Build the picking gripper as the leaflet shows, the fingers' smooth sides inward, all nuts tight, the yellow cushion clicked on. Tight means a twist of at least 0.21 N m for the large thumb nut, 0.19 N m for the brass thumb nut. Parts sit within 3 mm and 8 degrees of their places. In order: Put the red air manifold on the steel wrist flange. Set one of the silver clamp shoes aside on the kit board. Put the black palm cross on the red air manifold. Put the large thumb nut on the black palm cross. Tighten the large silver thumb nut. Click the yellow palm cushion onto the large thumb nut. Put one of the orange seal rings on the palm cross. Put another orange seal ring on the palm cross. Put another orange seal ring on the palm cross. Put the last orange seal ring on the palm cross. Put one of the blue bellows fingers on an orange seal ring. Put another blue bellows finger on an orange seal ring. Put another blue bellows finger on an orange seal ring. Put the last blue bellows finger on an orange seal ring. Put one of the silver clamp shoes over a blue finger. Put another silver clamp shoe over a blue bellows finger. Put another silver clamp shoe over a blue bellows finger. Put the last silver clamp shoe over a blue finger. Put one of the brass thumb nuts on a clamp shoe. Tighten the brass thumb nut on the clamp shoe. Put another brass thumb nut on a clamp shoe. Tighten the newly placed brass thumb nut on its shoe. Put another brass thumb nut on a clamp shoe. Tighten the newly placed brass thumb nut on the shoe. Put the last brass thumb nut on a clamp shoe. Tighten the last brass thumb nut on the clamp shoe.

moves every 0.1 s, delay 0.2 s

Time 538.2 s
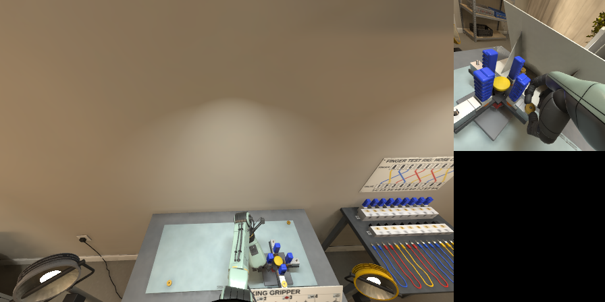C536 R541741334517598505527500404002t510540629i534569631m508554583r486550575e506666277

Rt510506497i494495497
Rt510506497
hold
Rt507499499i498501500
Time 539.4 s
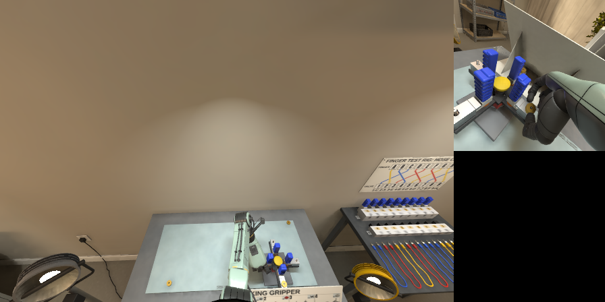C536 R541741333517599504527500404011t514535628i533576630m508554583r486550575e505666277

Rt506509498i495491497
Rt507507499i495493498
hold
Rt507505498i495495498
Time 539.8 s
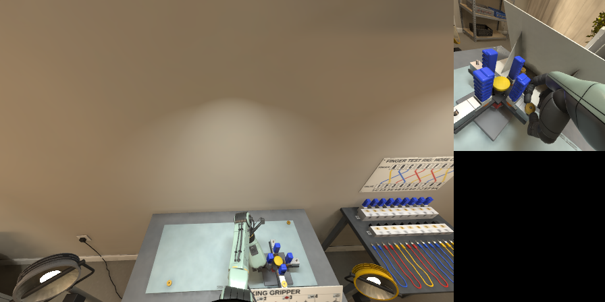C536 R541741333517598504527500404002t510540629i536568630m508554583r486550575e506666277

Rt508505497i495496497
Rt509505497i495496497
Rt510505497i495496496
Rt510505497i495496497
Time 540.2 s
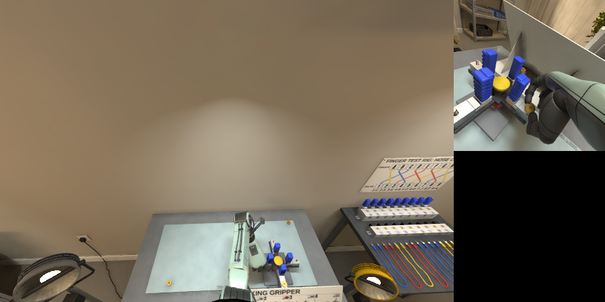C536 R541741334517598505527500404003t511539629i533569631m508554583r486550575e506666277

Rt510506497i495495497
Rt510506497
Rt507506497
Rt506503498i499497498
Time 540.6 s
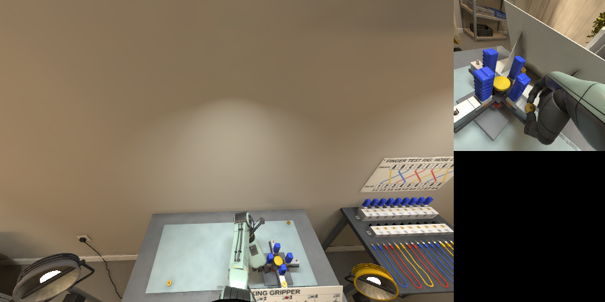C536 R541741334517598504528500404006t516538629i527573631m508554583r486550575e505666277

Rt506499499i499502499
Rt505497500i499505500
hold
hold
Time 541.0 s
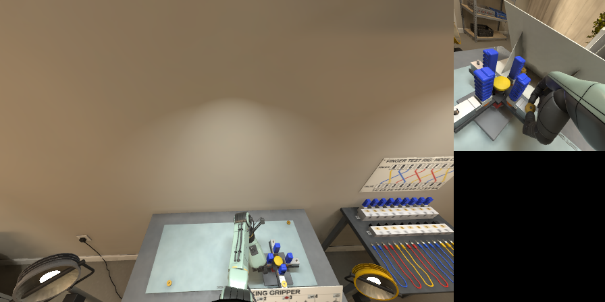C536 R541741333517598504528500404009t518536629i524574631m508554583r486550575e505666277

hold
hold
hold
Rt500499500i499502500m500499505r500499503
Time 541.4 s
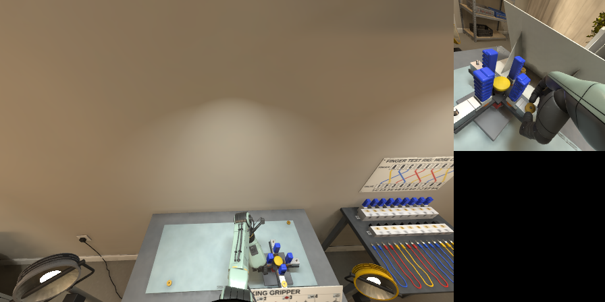C536 R541741334517598504527500404013t522534629i524578631m508554583r486550575e505666277

Rm499499506r500498505
Rt500500499i499501500
R500500500500498500500t501498500i500502500
R500500500500495500500
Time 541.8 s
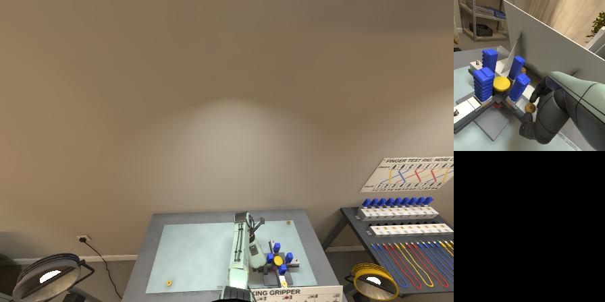C536 R541741333517598504527500404014t522533629i523580631m508553588r487548579e506666277

R500500500500491500500t500498500
R500500499500488500500
R500500499500487500500
R500500500500486500500
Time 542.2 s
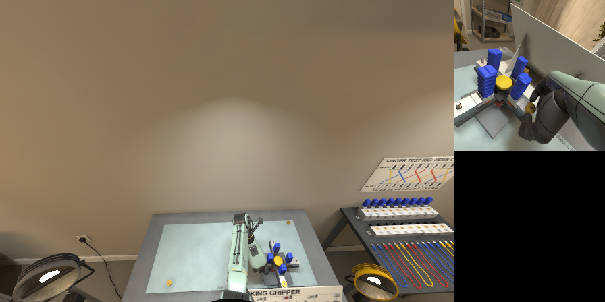C536 R541741334516599506537500407017t522531629i523581631m507553589r487548580e505666275

R500500500500488500500
R500500500501492500500
R500500500501496500500
hold
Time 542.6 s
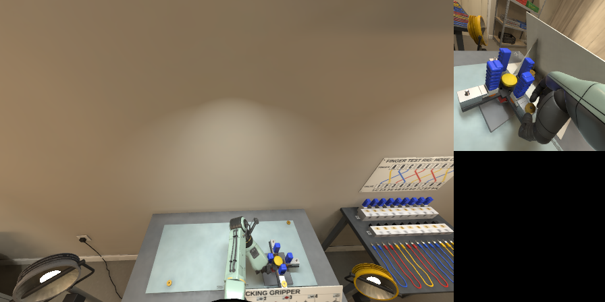C536 R541741334514599509553500415017t522531629i523582631m507553589r487548580e503668269

hold
hold
R500500500
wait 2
Rt500502500i500497500
Rt500505500i500494500
hold
Ri501494500
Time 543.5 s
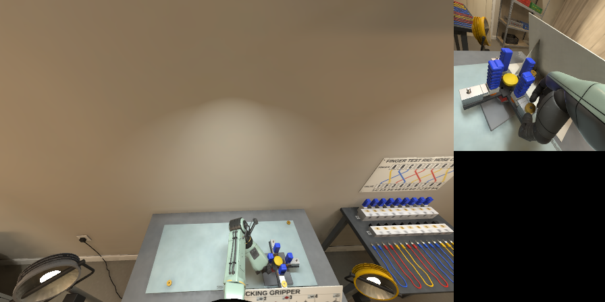C536 R541741334514599510555500417017t522531629i523581631m507553589r487548580e503669268

Rt500497500i501494500
Ri501494500
Rt501502499i501496498r500500499
Rt501511496i502491494m501500497r500500497
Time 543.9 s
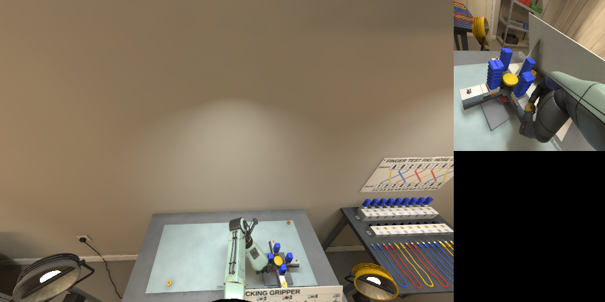C536 R541741334514599510555500417010t522534629i524574632m507553589r487548580e503669268

Rt502516494i503486491m501500496r500500496
Rt501515494r500500496
Rt501513495i502486493m500500496r500500497
Rt501511496i501488494m500500496r500500497
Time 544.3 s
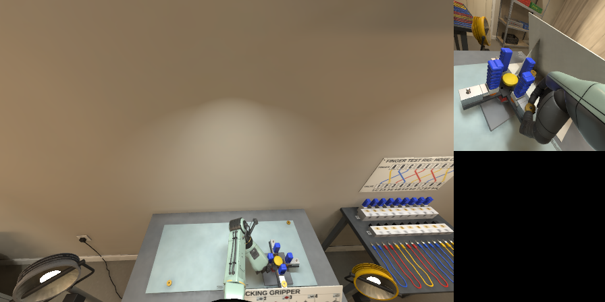C536 R541741333514599510555500417008t523536628i525572630m508553586r487548577e503669267

Rt501509496i500489495m500500496r500501497
Rt500506498i500492497m500500496r500501497
Rm500500496r500501497
Rt501506497m500500497r500501497
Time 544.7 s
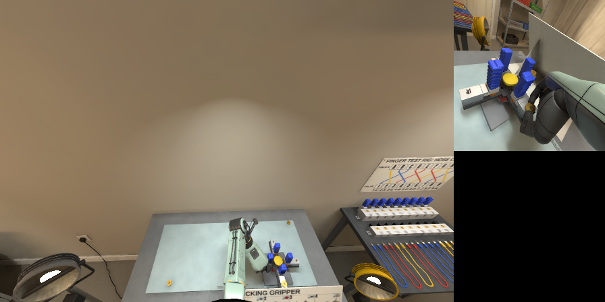C536 R541741334514599510555500417007t522536628i524572631m508553582r487549573e503669268

R500501500500501500500m500501497r500501497
R500501500500507500500
R500500500500512500500r500502498
R500500500499514500500t501507497i502490495
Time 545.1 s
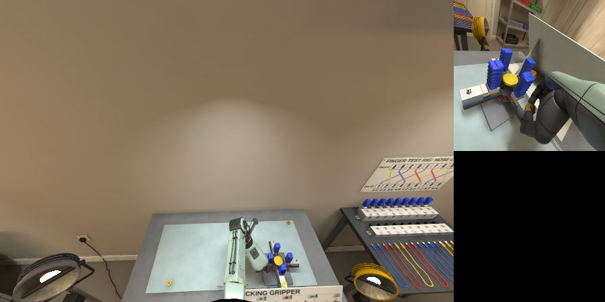C536 R541741334514598510555500416008t522536629i524573631m508553577r486550569e503669268

R500500500499514500500t502509496i502488494
R500500500500514500500t503511495i502487493
R499500500500512500500t504512494i503485492
R499500499500507501500t505514494i503484491
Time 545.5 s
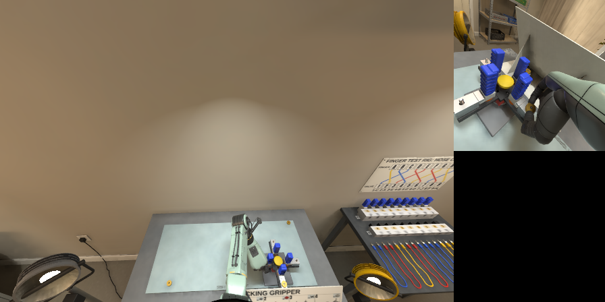C536 R541741333516598506538500407008t520536628i524573631m508554576r486552567e504667274

Rt505515493i503483490
R500500499500501500500t506515493i503483491
Ri503484491
hold
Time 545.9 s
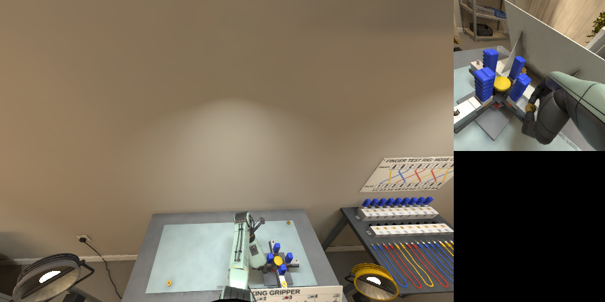C536 R541741334516599505527500404007t519537628i524572631m508554576r486552567e505666277

hold
Rt504510496i502489495
Rt501502499i500497499
Rt500499500i500501500
hold
Rt500499499
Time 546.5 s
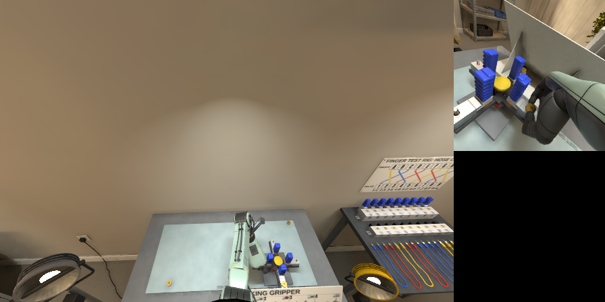C536 R541741334517598505527500404008t519537628i524574631m508554576r486552567e505666277

Rt501499500i500500499
Rt501496500i500503500
R500500500t502492500i499510499m500499505r500498505
Rt503490501i498511499m500500507r500497507
Rt503495501i499506500m500500507r500497509
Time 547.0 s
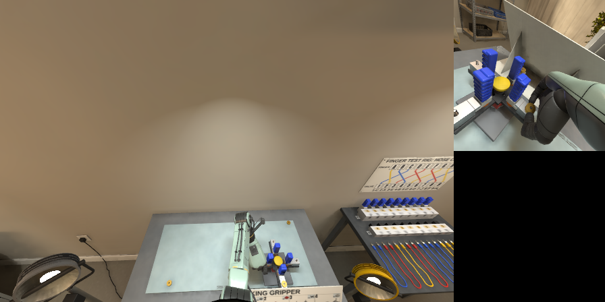C536 R541741333517598504527500404014t519532628i524576631m508554576r486552567e506666277

R499498501500499500500t502500500i500501500m500500507r500499507
R498491504500497500500t501503500m499499506r500500505
R497485507500494501500r500500503
R494485512499490502500m500499502
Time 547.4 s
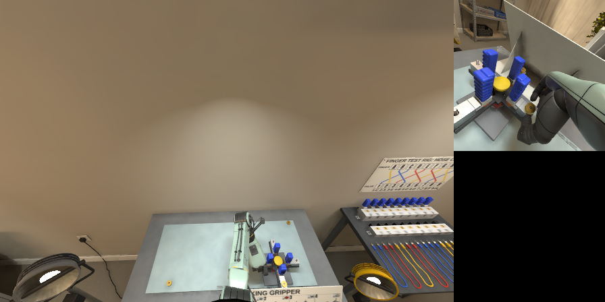C536 R541740334517599504528500404023t522526629i523584630m508553586r487549577e505666277

R491488515499486502500t500501500m500500501
R489491518499483502500
R488493519499482502500
R487494519499481502500
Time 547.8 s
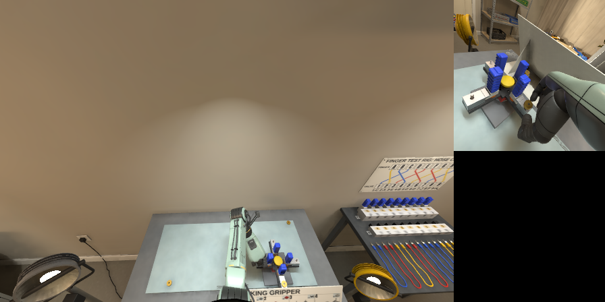C536 R538734339513599506544500410021t522528629i523584630m508552589r487548579e504666277

R486496517498481502500
R485497516498481502500
R484498515498481502500
R484498514499482502500
